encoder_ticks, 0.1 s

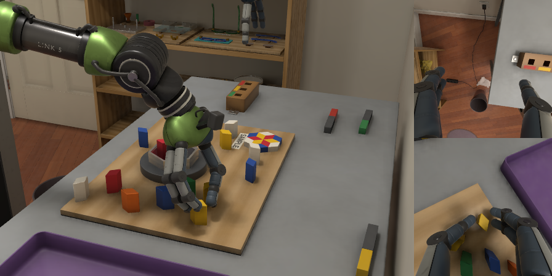R joints -13 3 74 10 -41 111, 567 -163 56, 35 -41 -84, -44 -87 24, 25, tips 0 -22 145, 12 21 147, -12 21 147. L joints 51 25 64 27 -113 43, 433 585 147, 7 7 -99, 2 -100 -7, 126, tips 0 75 145, 12 -74 147, -12 -74 147. Torso joints 843. Camera 816 -798 491, -32 84 -43, 94 35 0
1899,2085,2890,2158,1582,3305,25,0,-22,145,12,21,147,-12,21,147,2632,2331,2775,2355,760,2539,126,0,75,145,12,-74,147,-12,-74,147,843

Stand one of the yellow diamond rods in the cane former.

1900,2085,2890,2159,1583,3304,20,0,-18,145,12,16,147,-12,17,147,2632,2330,2775,2355,760,2539,126,0,75,145,12,-74,147,-12,-74,147,843
